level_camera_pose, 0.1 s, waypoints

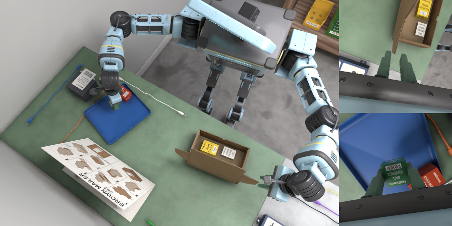R -330 1144 569, -15 99 -7, -47 -1 88, 45. L 305 1006 158, -35 92 20, 38 -6 92, 20. Base. Camera 1232, -4 91 41, 100 5 0
R418786392485599493453499588045 L576751289465592520538494592020 B500500500

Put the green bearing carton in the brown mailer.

R430783385486599491444499583043 L576751290465592520538494592020
